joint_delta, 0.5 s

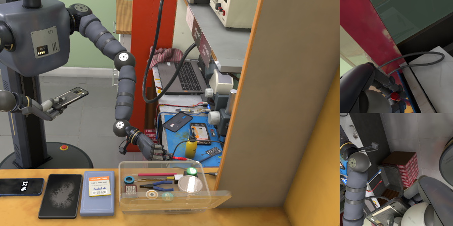R joints 21 77 -35 129 -59 40 -69, 394 -132 950, 8 99 15, 19 14 -97, 1, tips 15 37 125, 22 54 126, 3 53 126, -12 51 119, -28 49 109. L joints 73 0 -119 49 -6 -58 40, 769 66 789, 72 67 -18, -68 73 0, 0, tips 17 -40 123, 25 -57 127, 5 -48 123, -11 -43 56, -21 -42 51. Torso joints 613. Camera 1371 -854 1711, -47 69 -55, 78 61 10

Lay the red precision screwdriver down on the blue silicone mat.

R500500500500501500500499t504530486i497476488m501492496r500498499l501500500 L500500500499500501500504t499503500i502493500m500499500r500500500l500501501
